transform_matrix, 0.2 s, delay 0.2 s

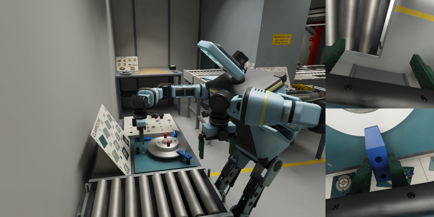R 602 -153 92, 0 0 -100, 25 97 0, 28. L 438 279 199, 0 1 -100, -97 23 0, 110. Base. Camera 886 806 622, -37 -86 -34, -92 40 -1
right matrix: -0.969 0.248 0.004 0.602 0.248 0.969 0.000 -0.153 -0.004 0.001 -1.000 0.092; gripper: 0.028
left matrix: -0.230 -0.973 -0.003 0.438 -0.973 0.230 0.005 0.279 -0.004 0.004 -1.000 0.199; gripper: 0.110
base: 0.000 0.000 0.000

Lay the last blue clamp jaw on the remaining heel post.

right matrix: -0.971 0.239 0.004 0.601 0.239 0.971 -0.001 -0.152 -0.004 0.000 -1.000 0.082; gripper: 0.014
